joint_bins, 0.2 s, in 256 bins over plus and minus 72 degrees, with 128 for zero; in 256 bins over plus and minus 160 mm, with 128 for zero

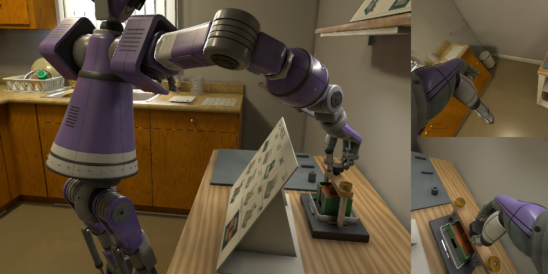R joints 69 113 -89 96 94 -26 10, 265 -631 1028, 0 1 -100, 91 -41 0, 39, tips 15 20 125, 24 74 125, 7 74 125, -10 40 65. L joints 51 44 -23 121 42 -101 38, 463 227 1122, 0 0 -100, -100 0 0, 96, tips 15 12 123, 21 -106 124, 4 -106 125, -13 -107 122. Torso joints 530. Base. Camera -619 -858 1356, 75 59 -29, 62 -79 2

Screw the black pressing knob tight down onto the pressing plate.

145 126 119 118 159 117 75 102 128 128 128 128 128 128 128 128 128 128 128 128 128 128 128 128 128 128 128 255 128 128 128 128 128 128 128 128 128 128 128 128 128 128 128 128
